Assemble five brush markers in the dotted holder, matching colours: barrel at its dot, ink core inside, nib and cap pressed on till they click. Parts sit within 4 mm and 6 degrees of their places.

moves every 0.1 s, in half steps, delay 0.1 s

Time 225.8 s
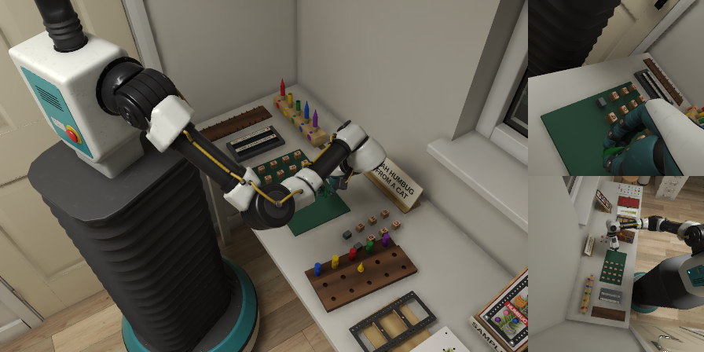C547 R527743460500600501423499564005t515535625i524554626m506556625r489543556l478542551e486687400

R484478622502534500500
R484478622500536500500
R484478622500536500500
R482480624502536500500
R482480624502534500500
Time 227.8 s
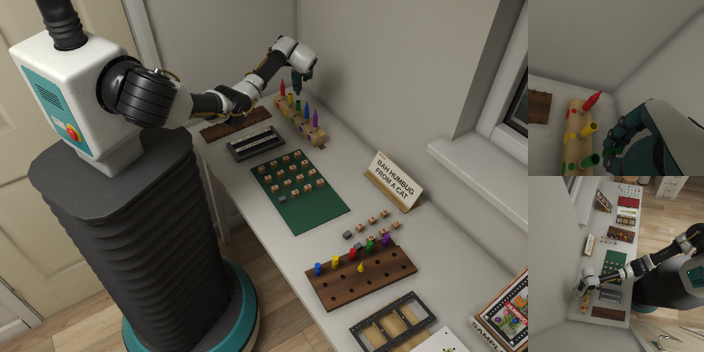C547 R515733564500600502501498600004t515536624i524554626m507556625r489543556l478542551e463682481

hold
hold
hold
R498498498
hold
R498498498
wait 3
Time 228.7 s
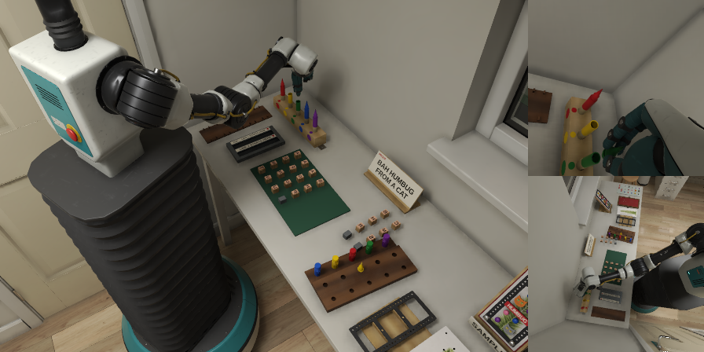C547 R515734564500600503501497600005t515535624i524554626m506556625r489543556l478542551e463682481

R498506500500502502500
R498516500
R498524500500500502500
R496522501
R496520501
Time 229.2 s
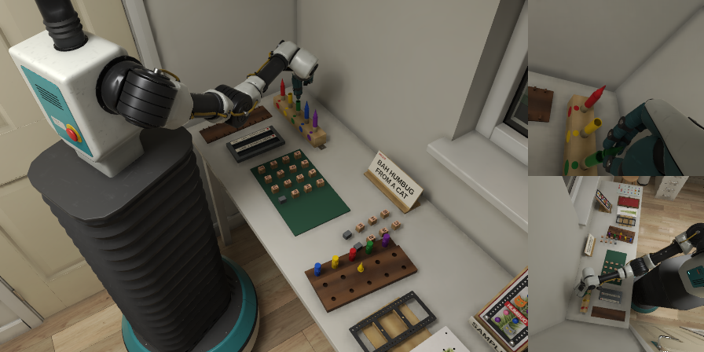C547 R515739564499600503501497600005t515535624i524554626m506556625r489543556l478542551e464682481

R498516500
R498512500
R498510498
R495514497
R495514495
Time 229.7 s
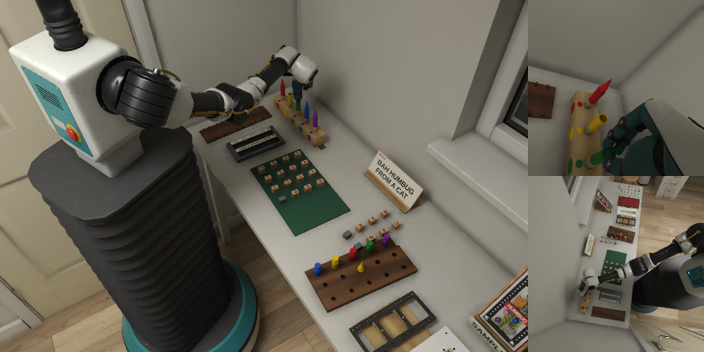C547 R515743565499600503502497600004t515535624i524554626m506555625r489543556l478542551e465681482

R493514493
Rt501510497i499496498
Rt501511497m500495498
Rt501512496
hold
hold
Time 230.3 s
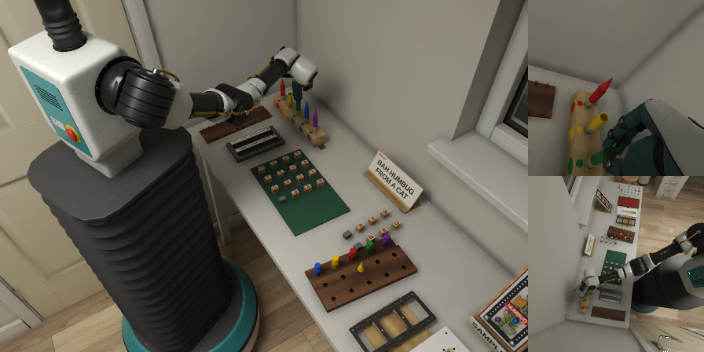C547 R515743564499600504502496600004t515535624i524554625m506555624r489543556l478542551e464681482

hold
hold
hold
hold
hold
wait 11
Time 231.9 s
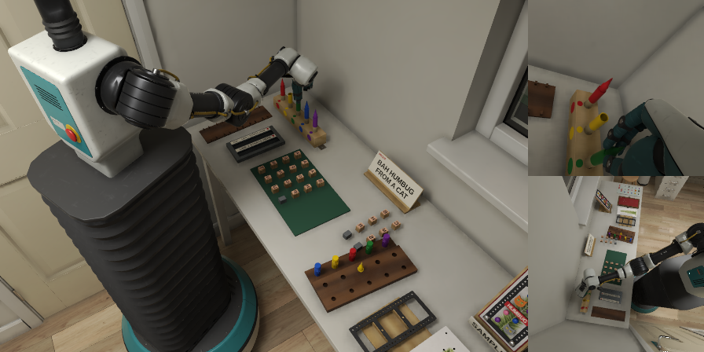C547 R515743564499600504502496600004t515535624i524554625m506555624r489543556l478542551e464681482

hold
R495502497t500510497m500496498
R495496497t500505499i499498499m500498499
R498494498t500499500i500501500m500501500
R496490499t500497500i500502500m500502500
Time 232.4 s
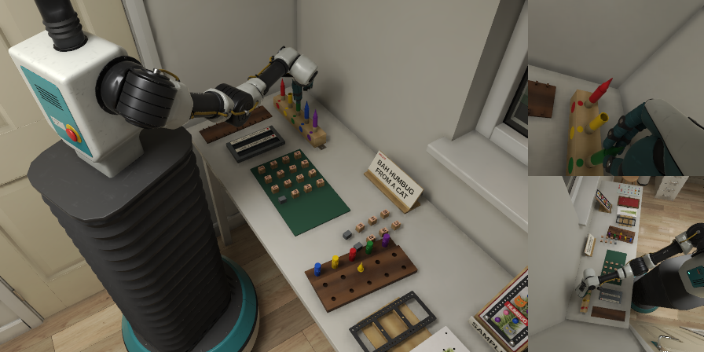C547 R515743564499600503502497600006t515535624i524555625m506556624r489543556l478542551e464681481

R496476499t500496500i500504500m500504500
R497460496t500488500i500515500m500513500r500498502l500499502
R503436485500502500500t500491500r500499504l500499503
R510424469500506500500m500508501
R522438438500514500500i500503500r500499506l501499505
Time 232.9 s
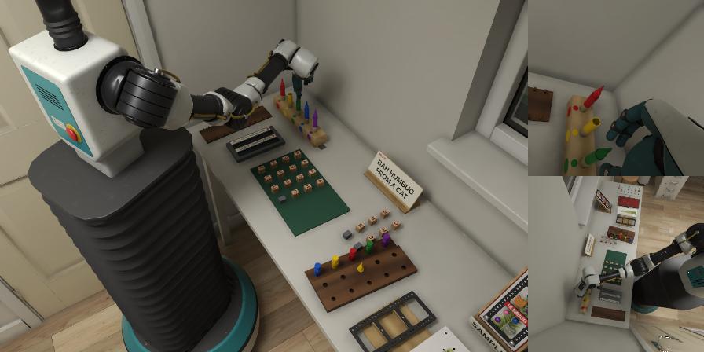C547 R516731561499600503503497600030t514524624i524569625m506569625r490541560l478541554e463685479

R533466410500524500500
R539494390498536502500r500499505l501499504
R542508383498544502500r500500502
R543514381498552500500r500500502
R541516380498558500500l500500501
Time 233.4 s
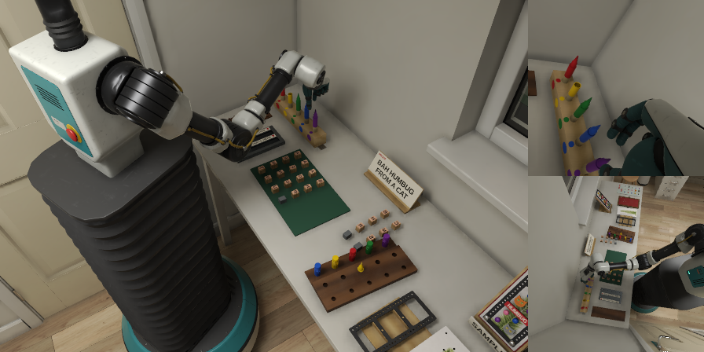C547 R526729534499600503536497593031t515523624i524570625m506569625r490540566l479539559e462699459

R539516378498560500500
R539516378498560500500
R535516381498558500500
R535516379498558500500
R531514382498558500500
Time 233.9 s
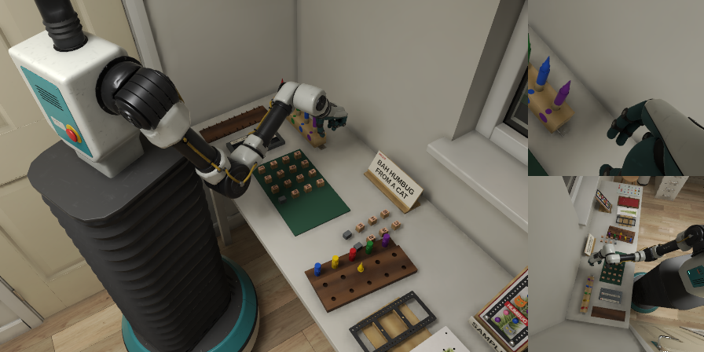C547 R536734503500600502578499563031t515523624i524570625m506569625r490540566l478539560e460707435

R527514382498558500500
R524514385498556500500
R522514387500554500500
R522514385498556500500
R518514386498556500500
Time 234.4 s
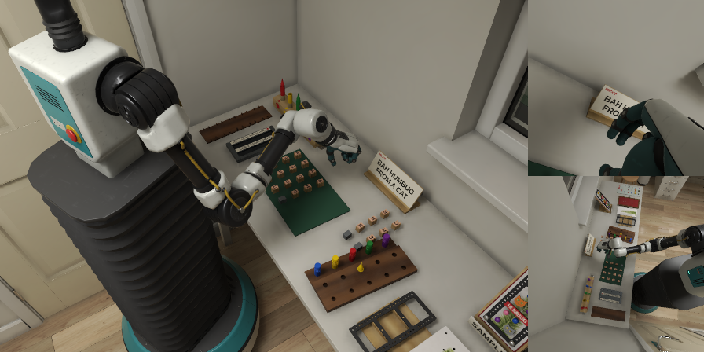C547 R543738473500600502598499518031t515523624i524570625m506569625r490540566l478539560e462706412

R516514385498556500500
R512514385498554500500
R508514386498554500500
R503514385498554500500
R501514385500552500500
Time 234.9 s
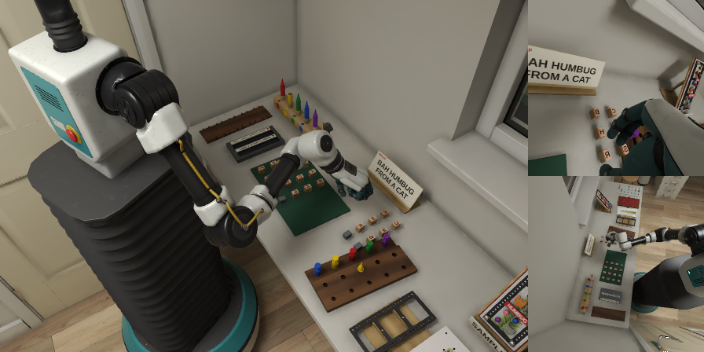C547 R546743443500600501596500470031t515523624i524570625m506569625r490540566l478539560e466697391

R501514382498552500500
R502514377498548502500
R502516379498538502500
R502522387500528500500
R501528402500518500500
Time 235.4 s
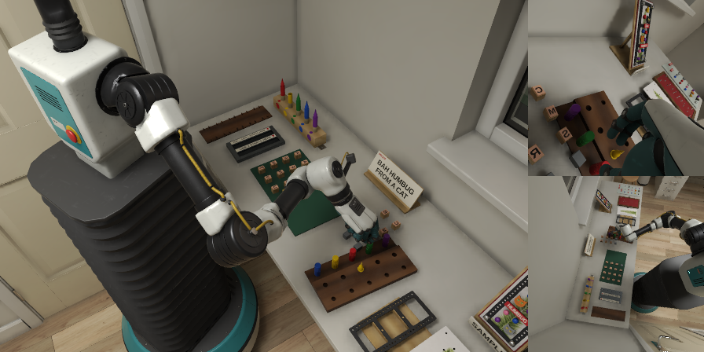C547 R547748412500600500578500438031t515523624i524570625m506569625r490540566l478539560e473677371

R499532435
R498532470498504500500
R498520492
hold
hold
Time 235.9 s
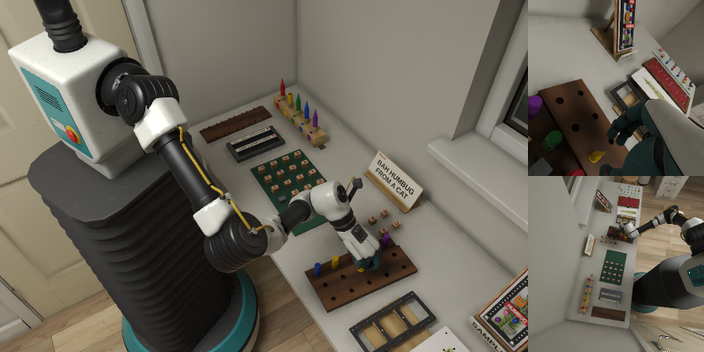C547 R547755403500600500575500434031t515523624i524570625m506569625r490540566l478539560e472675369

R498498502
hold
R500508502t500505500i500495500m500495500
R500524502
R500540502t500505500i500495500m500495500
